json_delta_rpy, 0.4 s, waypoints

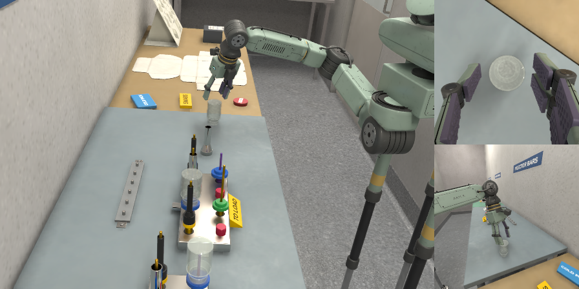R 605 -455 115, 12 -33 -94, -94 -34 0, 61. Base. Camera 1009 981 715, -25 -84 -47, -97 25 7

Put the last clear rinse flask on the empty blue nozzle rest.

{"arm": {"position": {"x": -0.2, "y": -1.4, "z": -48.0}, "rotation": {"roll": 0.1, "pitch": 0.0, "yaw": 0.0}}, "base": {"forward": 0.3, "left": -0.3, "turn_left": 0.0}}
